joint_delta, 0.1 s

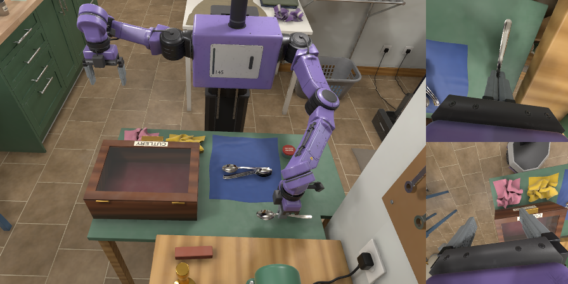R joints 74 107 139 121 0 -156 88, 300 -448 310, 0 0 -100, 0 100 0, 94. L joints 78 14 105 46 -71 -110 -24, 658 146 62, 1 0 -100, 100 1 1, 6. Torso joints 768. Base. Camera 1150 -117 931, -68 3 -73, 0 100 4

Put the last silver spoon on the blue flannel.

R501501500500500500500500 L500561484648540469612494 B500500500
